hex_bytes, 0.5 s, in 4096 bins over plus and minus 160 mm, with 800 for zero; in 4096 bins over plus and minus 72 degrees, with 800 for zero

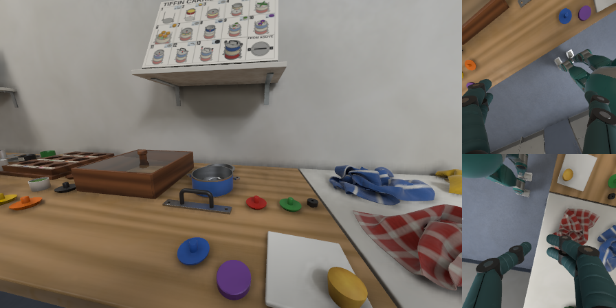R 322 -53 37, 0 100 -1, -8 1 100, 24, tips 0 -21 145, 12 20 146, -12 20 147. L -273 -56 136, -1 100 -1, 72 0 -70, 126, tips 0 82 142, 12 -81 143, -12 -81 142. Base. Head 9 14. Camera 230, 0 25 97, 100 0 0

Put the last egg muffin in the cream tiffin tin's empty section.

800800800800800800CEE80080080080080080080080080098D9678FB7F680A79317980075D82F80090683880092083B800800800800800
